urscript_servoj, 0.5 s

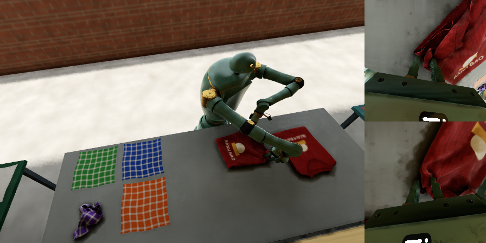R joints 101 2 -110 34 -114 127 61, 592 -135 834, -40 -12 -91, -88 -22 42, 28. L joints 106 21 -108 128 83 -65 146, 366 -31 836, 10 -41 -91, 22 -88 42, 27. Torso joints 222. Base. Camera 681 -905 1955, -50 37 -78, 63 77 -4
servoj([1.7712, 0.0415, -1.9187, 0.5905, -1.9825, 2.2108, 1.0580]) # right
rq_move(191) # right
servoj([1.8426, 0.3622, -1.8794, 2.2349, 1.4499, -1.1265, 2.5540]) # left
rq_move(193) # left
set_torso([0.222])
set_base([0.000, 0.000, 0.0000])

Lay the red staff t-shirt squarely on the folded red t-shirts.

servoj([1.7825, 0.0643, -1.8136, 0.6806, -1.9914, 2.0209, 1.2466]) # right
rq_move(172) # right
servoj([1.9577, 0.3598, -1.9179, 2.2040, 1.7051, -1.2094, 2.4646]) # left
rq_move(171) # left
